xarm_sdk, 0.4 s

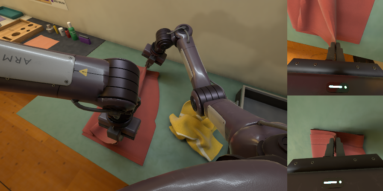R 689 -258 61, 38 17 -91, -58 -72 -38, 5. L 324 -13 112, 2 14 -99, -65 -75 -11, 2. Base. Head -20 52. Camera 127 -27 570, 57 -21 -79, -34 -94 0
right.set_servo_cartesian([688.7, -258.2, 61.2, -157.2, -10.3, -43.1])
right.set_gripper_position(39)
left.set_servo_cartesian([323.6, -13.4, 111.6, -173.5, 4.5, -40.7])
left.set_gripper_position(17)
base.move(0.0, 0.0, 0.0)
head.move(-20.0, 52.0)

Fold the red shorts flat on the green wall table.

right.set_servo_cartesian([680.4, -267.0, 47.6, -147.1, -6.1, -45.0])
right.set_gripper_position(16)
left.set_servo_cartesian([301.8, -33.5, 72.0, -169.5, 7.9, -42.6])
left.set_gripper_position(3)
base.move(0.1, 0.0, 0.0)
